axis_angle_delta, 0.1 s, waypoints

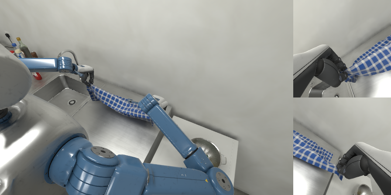R 614 -203 313, 4 1 -100, 100 0 4, 0, tips 22 58 176, 33 69 177, 9 72 179, -14 61 80, -31 59 72. L 661 350 305, 3 0 -100, -100 0 -3, 0, tips 23 -47 174, 32 -65 176, 10 -64 175, -14 -61 79, -31 -59 72. Camera -10 -437 1149, 63 29 -72, 45 -89 3

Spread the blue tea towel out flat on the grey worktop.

right position: -5.7 -0.1 -4.3; rotation: -0.78 0.60 0.18 0.5; gripper: 0.0; thumb: 0.3 3.3 -1.4; index: -0.4 -1.4 -0.6; middle: -0.2 -1.8 -1.0; ring: 0.0 0.0 0.0; little: 0.1 0.0 0.0
left position: -5.5 0.1 -4.0; rotation: -0.10 0.96 -0.25 0.6; thumb: 0.2 -2.5 -0.9; index: -0.4 1.2 -0.5; middle: -0.3 0.9 -0.5; ring: 0.0 0.0 0.0; little: 0.1 0.1 0.1
